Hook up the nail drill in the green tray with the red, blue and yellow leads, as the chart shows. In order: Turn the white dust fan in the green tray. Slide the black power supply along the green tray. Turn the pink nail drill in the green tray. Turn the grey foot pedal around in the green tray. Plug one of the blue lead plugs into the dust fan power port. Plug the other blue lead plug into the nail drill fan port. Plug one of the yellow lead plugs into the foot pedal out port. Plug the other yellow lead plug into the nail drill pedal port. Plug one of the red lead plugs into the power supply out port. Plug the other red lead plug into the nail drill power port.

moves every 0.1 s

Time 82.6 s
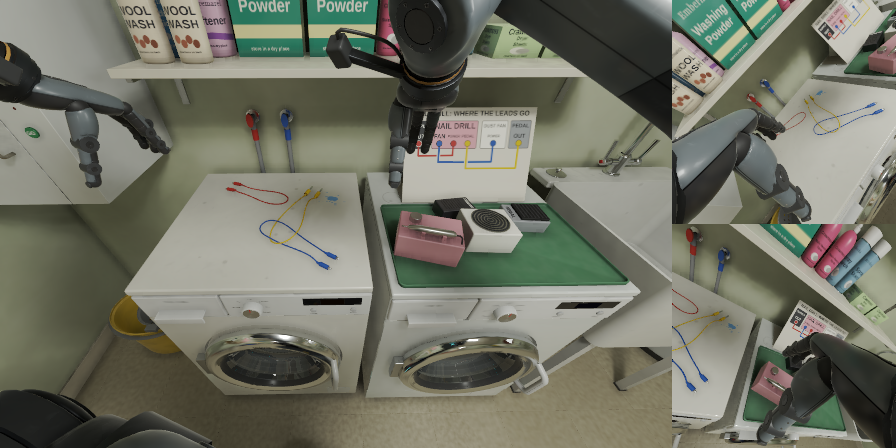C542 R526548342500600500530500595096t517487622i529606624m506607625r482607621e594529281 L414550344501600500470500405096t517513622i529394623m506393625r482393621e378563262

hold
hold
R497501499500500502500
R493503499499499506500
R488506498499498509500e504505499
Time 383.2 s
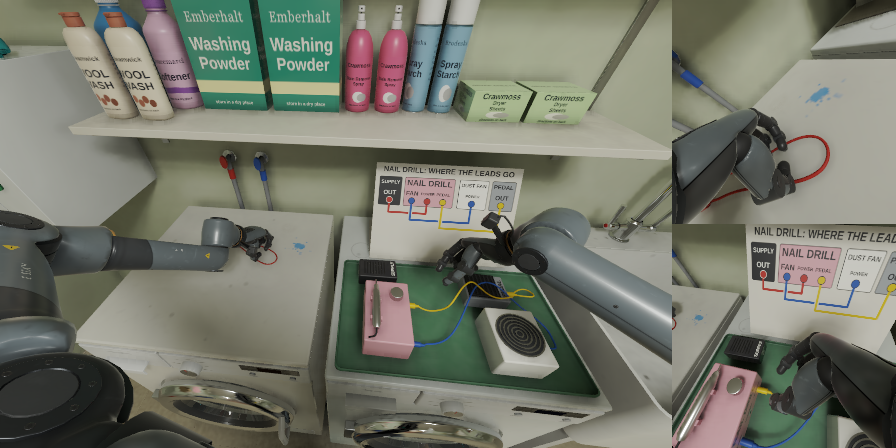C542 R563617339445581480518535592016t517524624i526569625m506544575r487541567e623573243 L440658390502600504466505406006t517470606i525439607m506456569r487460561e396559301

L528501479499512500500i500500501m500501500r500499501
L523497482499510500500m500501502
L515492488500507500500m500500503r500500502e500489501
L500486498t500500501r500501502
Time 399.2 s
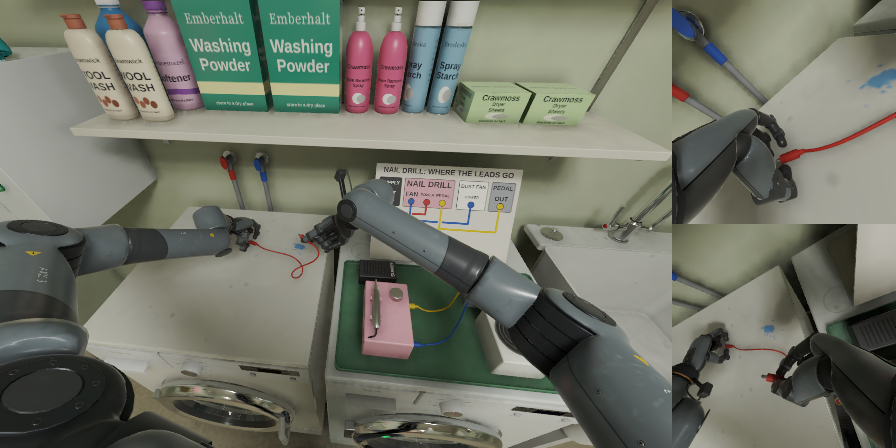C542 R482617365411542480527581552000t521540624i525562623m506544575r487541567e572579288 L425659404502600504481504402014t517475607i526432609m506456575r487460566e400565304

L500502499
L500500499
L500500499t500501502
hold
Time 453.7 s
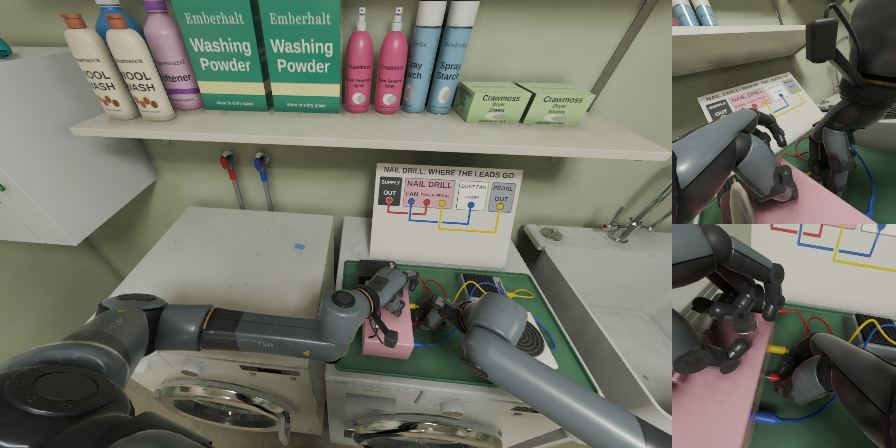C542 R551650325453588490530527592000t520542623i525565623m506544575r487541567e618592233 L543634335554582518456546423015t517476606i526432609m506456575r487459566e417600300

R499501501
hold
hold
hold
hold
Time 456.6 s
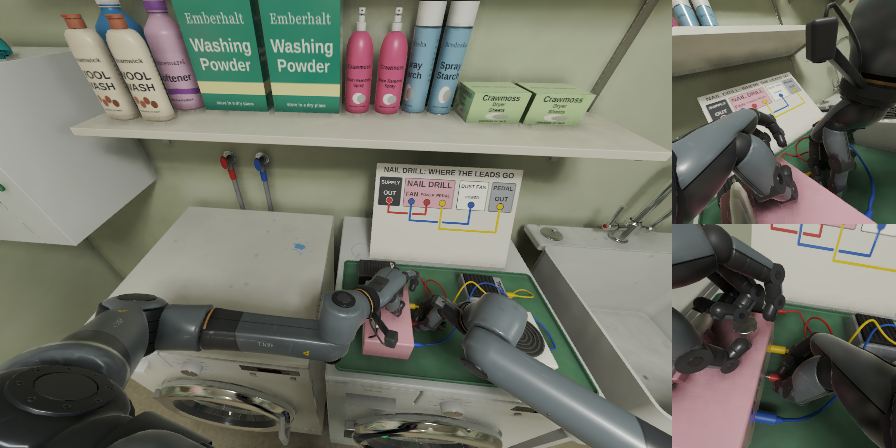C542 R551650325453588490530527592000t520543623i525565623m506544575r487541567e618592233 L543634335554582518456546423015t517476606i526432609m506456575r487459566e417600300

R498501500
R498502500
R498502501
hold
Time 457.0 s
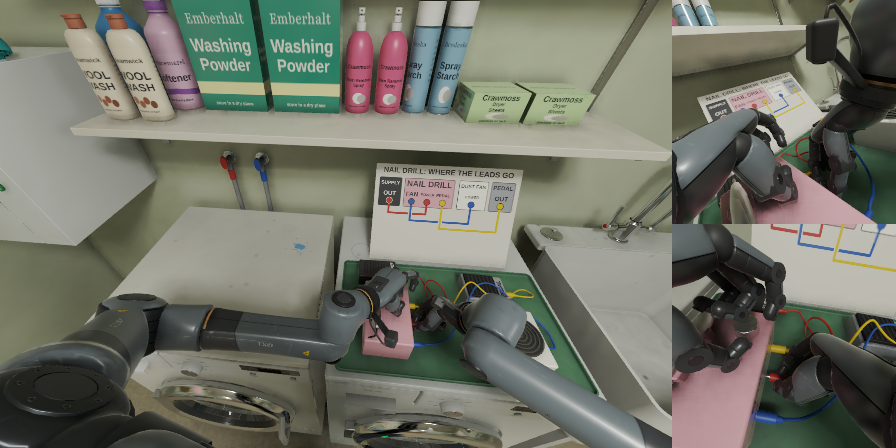C542 R551650325453588490530527592000t520543623i525565623m506544575r487541567e618592233 L543634335554582518456546423015t517476606i526432609m506456575r487459566e417600300

R498501502
hold
R498500501
R498499501
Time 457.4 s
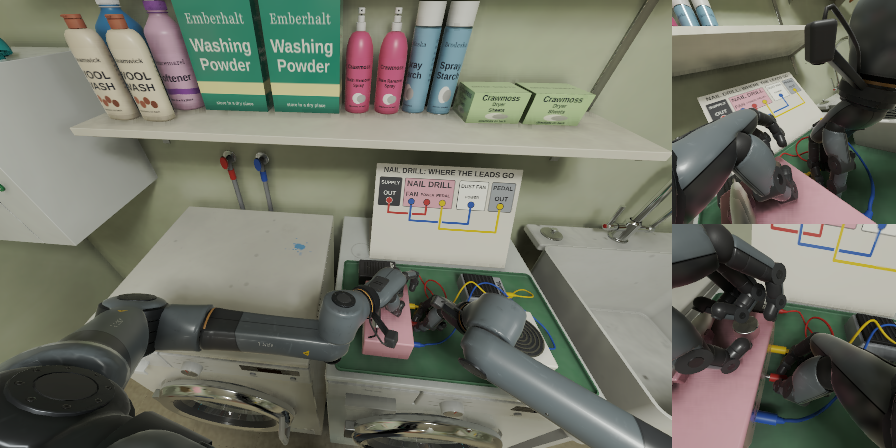C542 R551650325453588490530527592000t520543623i525565623m506544575r487541567e618592233 L543634335554582518456546423015t517476606i526432609m506456575r487459566e417600300

hold
R498500500
R498501500
hold
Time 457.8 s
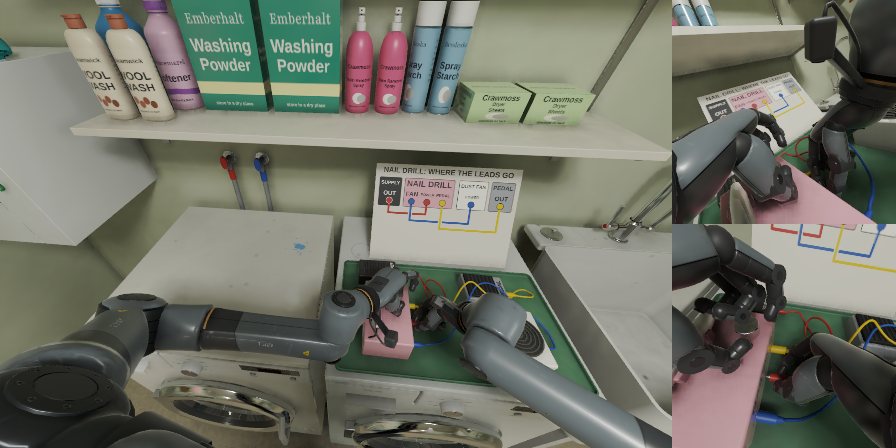C542 R551650325453588490530527592000t520543623i525565623m506544575r487541567e618592233 L543634335554582518456546423015t517476606i526432609m506456575r487459566e417600300

R498502501
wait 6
Lt500509501
hold
hold
hold
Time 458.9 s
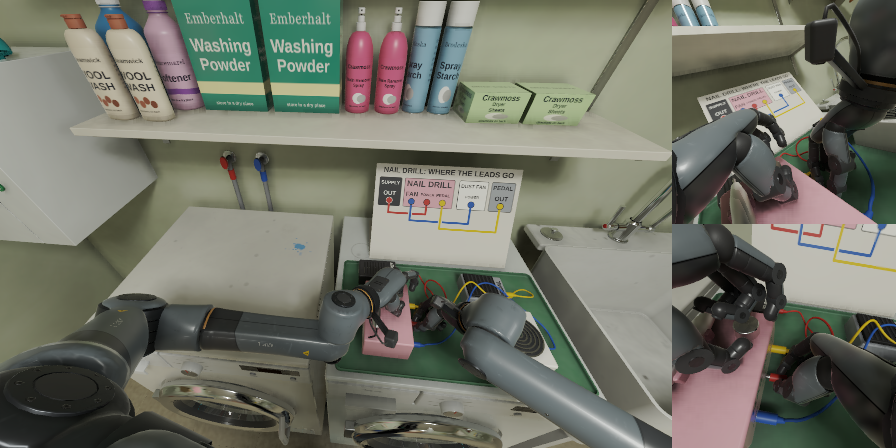C542 R551650325453588490530527592000t520543623i525565623m506544575r487541567e618592233 L543634335554582518456546423015t517476606i526432609m506456575r487459566e417600300

hold
R496501501
R495501500
R494501500500501500500
R493501499500502500500
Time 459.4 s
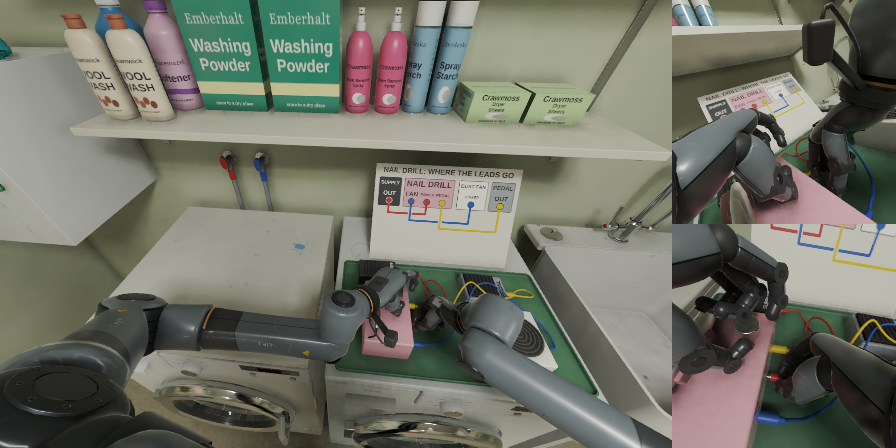C542 R550650325454588491532526591000t520543623i525565623m506544575r487541567e617593233 L543634335554582518456546423015t517476606i526432609m506456575r487459566e417600300

R493501500500498501500
R493502502500495502500
R492502501500498501500
R491501499500503500500
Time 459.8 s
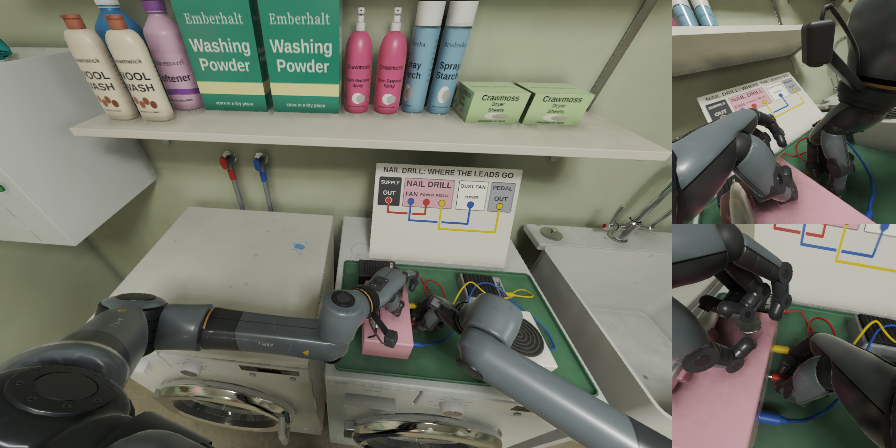C542 R549651325454588490531526592000t518544622i525566623m506544575r487541567e617593233 L543634335554582518456546423016t517476606i526432609m506456575r487459566e417600300

R491501500500500501500
R492501502500495502500
R492501502500498501500e500498505
R491501500499503500500e498502503
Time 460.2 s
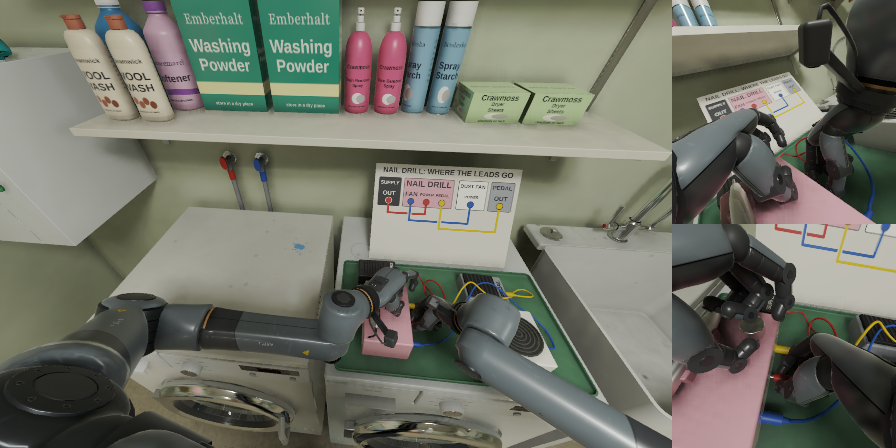C542 R549651326454588490531526592000t518544622i525566623m506544575r487541567e617593234 L543634336554582518456546423016t517476606i526432609m506456575r487459566e417600300

R491501500500501501500
R492501501500497502500
hold
R494501501500499501500
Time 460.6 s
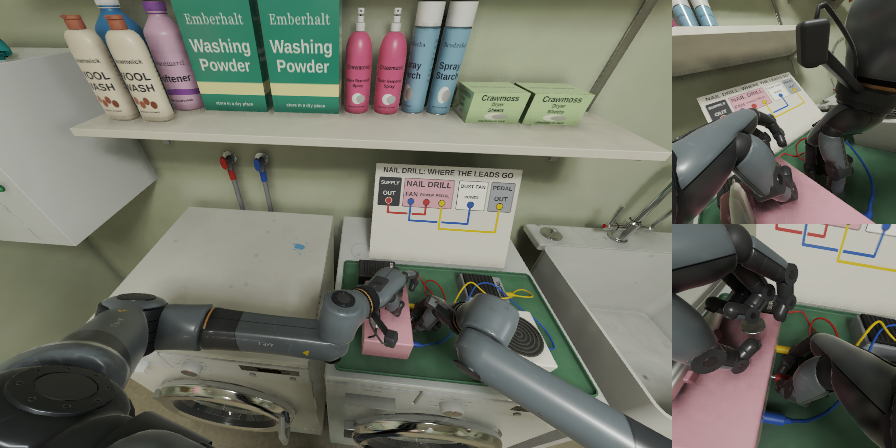C542 R548651326453588490530526592000t518544622i525566623m506544575r487541567e617593234 L543634336554582518456546423016t517476606i526432609m506456575r487459566e417600300

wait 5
Lt501508501
hold
hold
hold
hold
R496501501
R498501501
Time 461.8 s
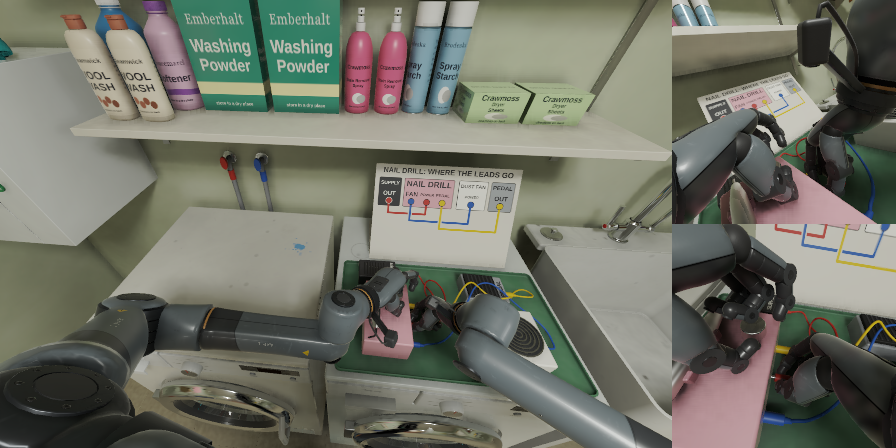C542 R549651325453588490530526592000t518544622i525566623m506544575r487541567e617593234 L543634336554582518456546423016t517476606i526432609m506456575r487459566e417600300

R499501501 L500512499
R500500501
hold
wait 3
R499501501500500500500 L501512499
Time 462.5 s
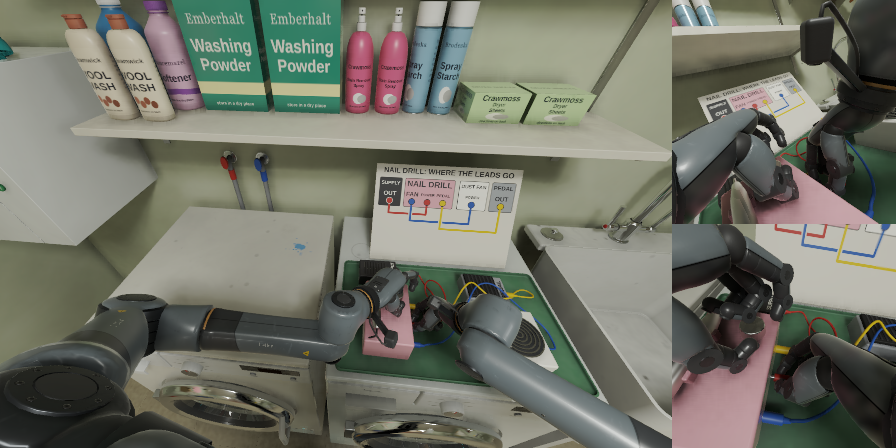C542 R549651325453588490530526592000t519544622i525566623m506544575r487541567e618592234 L543634335554582519456546423015t518476606i526432609m506456575r487459566e417600299

Rt503496501i499491497 Lt499509501
Rt507487502i500503500
Rt507489501i500504500
Rt508490500i501507501
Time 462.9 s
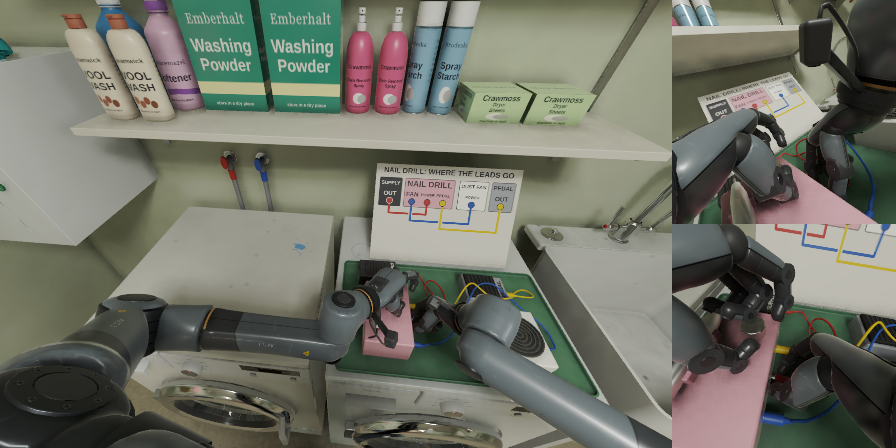C542 R549651325453588490530526592005t524535623i525568623m506544575r487541567e618592234 L543634335554582518456546423015t518476606i526432609m506456575r487459566e417600299

Rt501492500i500503500
Rt498491501i500499500
Rt495492502i500497500 Lt499508500
R499500501t493495502
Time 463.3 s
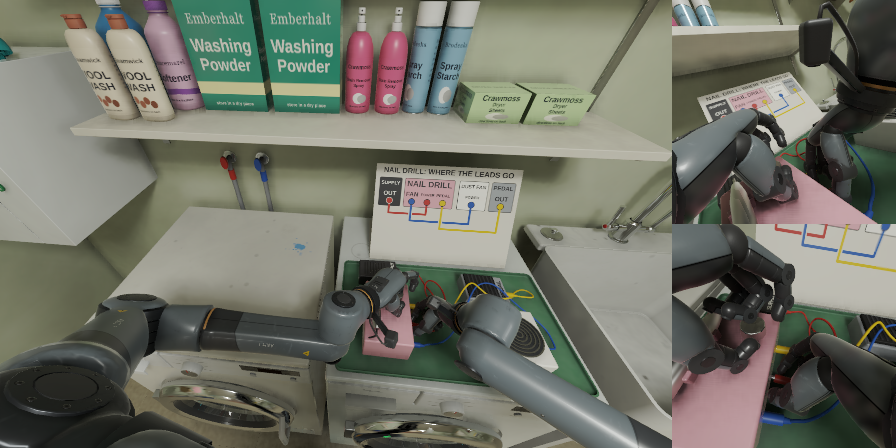C542 R549651325453588490530526592012t521527624i525568623m506544575r487541567e618592234 L543634335554582518456546423015t517476606i526432609m506456575r487459566e417600300

Rt493500502
Rt497506500i500499500
Rt502506499 Lt499509501
Rt505504499i500499501
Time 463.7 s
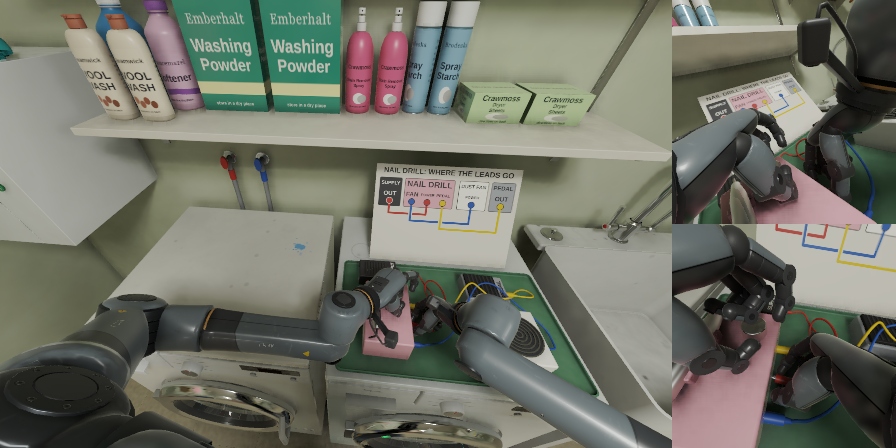C542 R549651325453588490530526592007t518531624i525567623m506544575r487541567e618593234 L543634335554582518456546423015t517476606i526432609m506456575r487459566e417600300

Rt504501499i500498501
Ri500499501
hold
hold
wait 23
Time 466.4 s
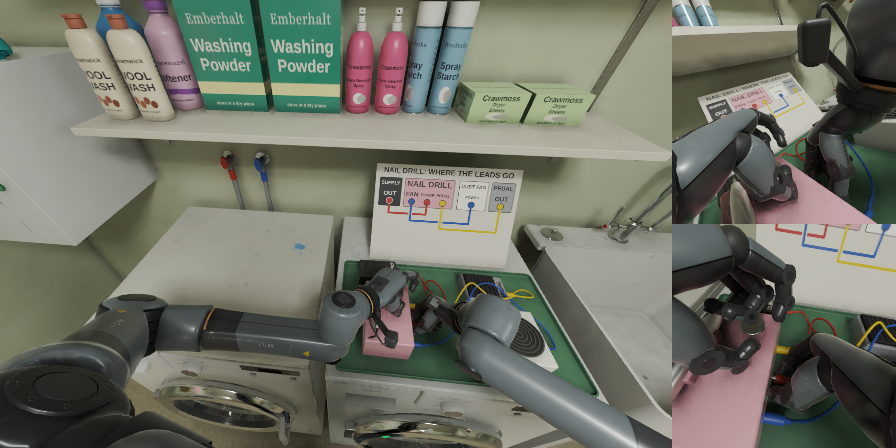C542 R549651325453588490530526592006t521532624i525566625m506544575r487541567e618593234 L543634335554582518456546423015t517476606i526432609m506456575r487459566e417600299

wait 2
R505501500
R510502499
R513502499
R514502498
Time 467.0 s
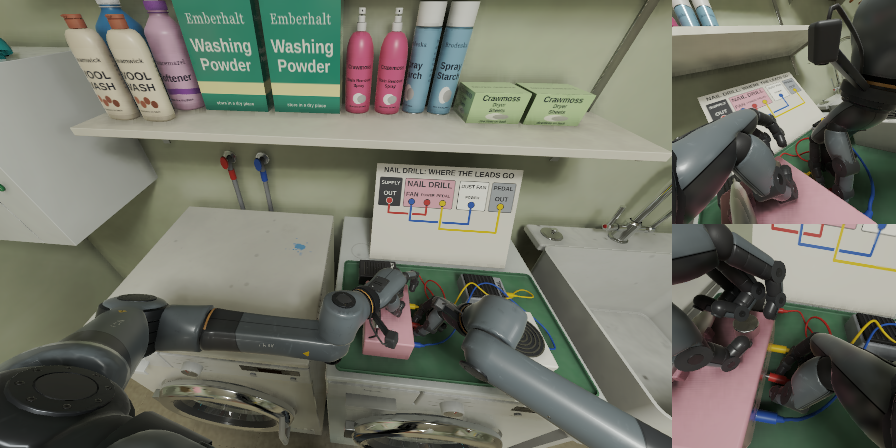C542 R552651325453588490530526592006t521532624i525566625m506544575r487541567e619591232 L543634335554582518456546423015t517476606i526432609m506456575r487459566e417600299

R513502498
R511502499
R508501500
R503501501
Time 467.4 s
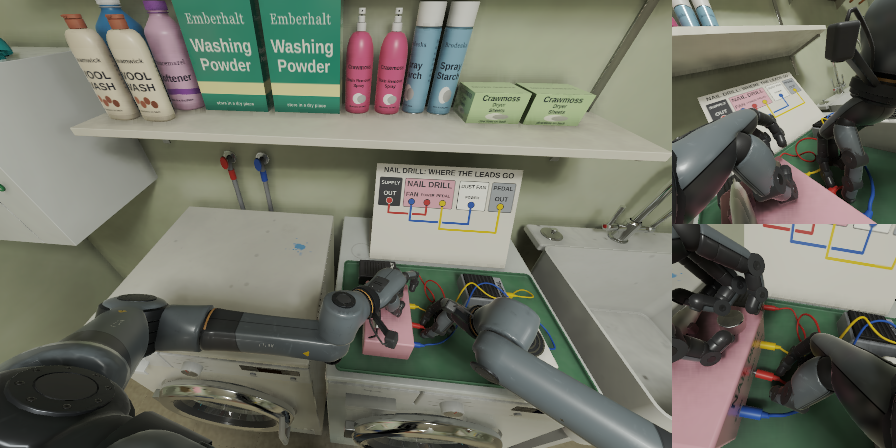C542 R556651324453588490530526592006t521532624i525566625m506544575r487541567e620589230 L543634335554582518456546423015t517476606i526432609m506456575r487459566e417600300

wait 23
Lt500509501
hold
hold
hold
R500501501
hold
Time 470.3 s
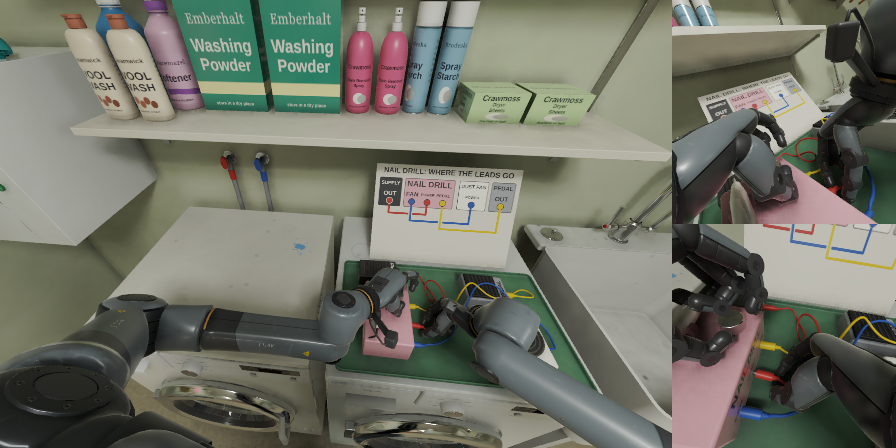C542 R556651324453588490530526592006t521532624i525566625m506544575r487541567e620589230 L543634335554582518456546423015t518476606i526432609m506456575r487459566e417600299

R500501501 Lt499509501
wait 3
Rt499501500
Rt501510499i499491498
Ri499490497
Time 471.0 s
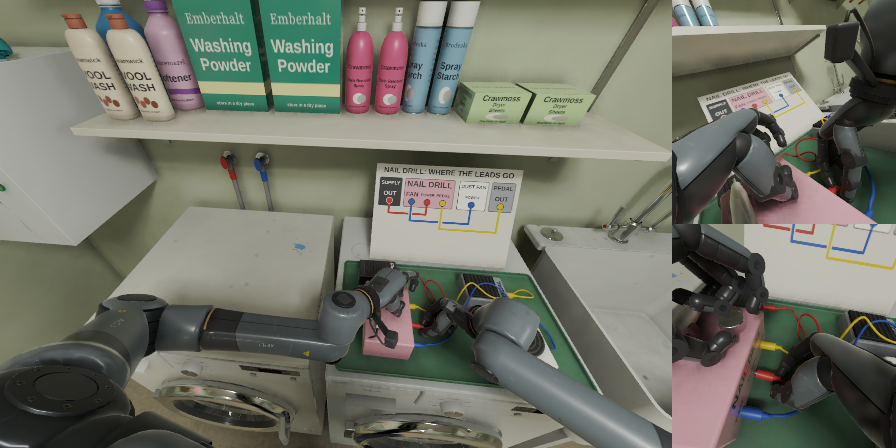C542 R556651324453588490530526592000t521536623i525562624m506544575r487541567e620590230 L543634335554582518456546423015t517476606i526432609m506456575r487459566e417600299

Ri499490497
Ri499490496
Rt500505499
Rt501507498i499491496
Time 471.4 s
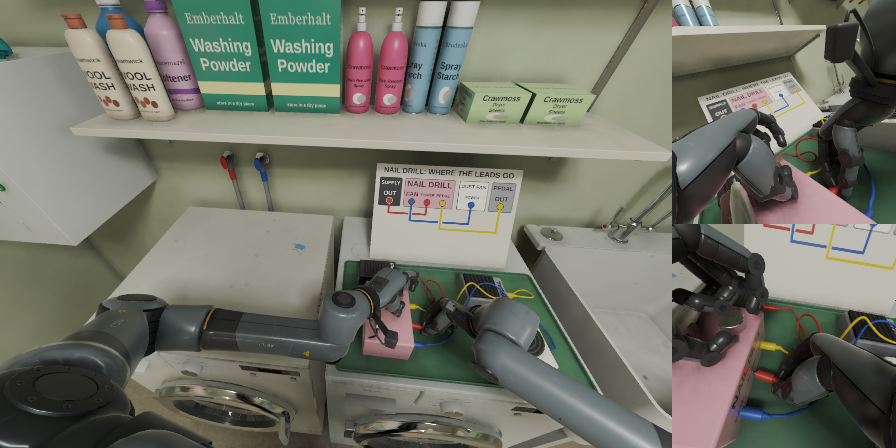C542 R556651324453588490530526592000t521539624i524557622m506544575r487541567e620590230 L543634335554582518456546423015t517476606i526432609m506456575r487459566e417600299

Rt501510497
Rt501512496
Rt502513495
Rt502513495
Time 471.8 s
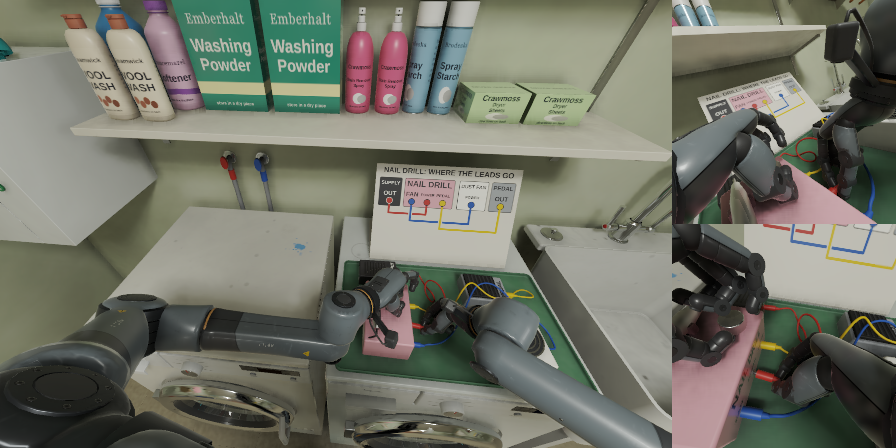C542 R556651324453588490530526592000t521541623i525558622m506544575r487541567e620590230 L543634335554582518456546423015t517476606i526432609m506456575r487459566e417600299

hold
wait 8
R500501502 Lt499508501
R500500503
R499500504
